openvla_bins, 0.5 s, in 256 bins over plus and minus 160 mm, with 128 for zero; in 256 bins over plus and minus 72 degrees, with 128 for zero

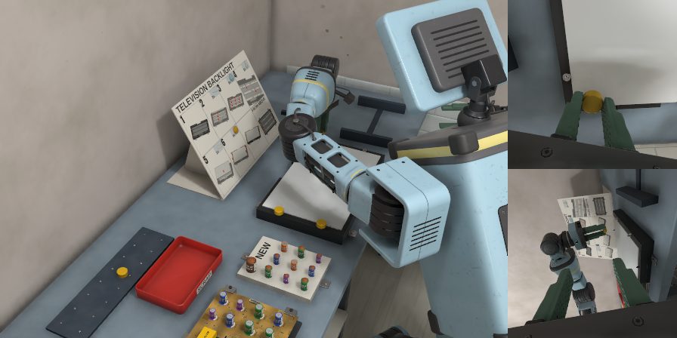R 570 -156 1699, -99 -2 16, 7 83 56, 50. L 204 -121 1753, 0 81 58, -67 43 -60, 25. Base. Camera 1025, 1 -81 -59

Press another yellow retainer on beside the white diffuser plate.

128 128 128 128 128 128 117 149 116 144 128 128 128 0 128 128 128
